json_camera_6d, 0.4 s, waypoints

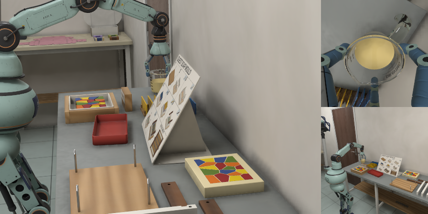R 2 -157 2476, 3 97 26, 100 -3 1, 103, tips 0 -60 147, 52 30 147, -51 30 146. Base. Camera 586, -3 -96 -26
{"arm": {"position": [0.002, -0.157, 2.476], "rotation": [-0.018, -0.260, 0.965, 0.999, -0.034, 0.009], "gripper": 0.103, "thumb": [0.000, -0.060, 0.147], "index": [0.052, 0.030, 0.147], "middle": [-0.051, 0.030, 0.146]}, "base": [0.000, 0.000, 0.000]}

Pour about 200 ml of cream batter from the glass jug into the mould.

{"arm": {"position": [0.001, -0.186, 2.469], "rotation": [-0.018, -0.261, 0.965, 0.999, -0.036, 0.009], "gripper": 0.088, "thumb": [0.000, -0.035, 0.145], "index": [0.016, 0.009, 0.140], "middle": [-0.016, 0.010, 0.139]}, "base": [0.000, 0.000, 0.000]}
